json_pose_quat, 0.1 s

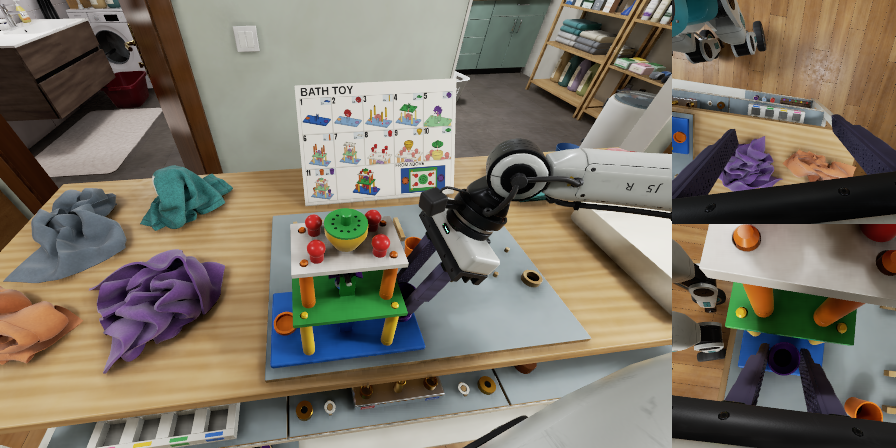R 364 -260 85, 11 36 -93, 96 -29 0, 41. L 330 329 355, 0 0 -100, 0 100 0, 128. Base. Head -24 43. Camera 146 -34 518, 67 -30 -68, -41 -91 0
{"right": {"position": [0.364, -0.260, 0.085], "rotation": [0.113, -0.788, -0.585, -0.155], "gripper": 0.041}, "left": {"position": [0.330, 0.329, 0.355], "rotation": [0.000, 0.000, 1.000, 0.000], "gripper": 0.128}, "base": [0.000, 0.000, 0.000], "head": [-0.421, 0.750]}

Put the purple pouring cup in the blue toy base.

{"right": {"position": [0.364, -0.260, 0.078], "rotation": [0.113, -0.787, -0.586, -0.155], "gripper": 0.031}, "head": [-0.424, 0.750]}
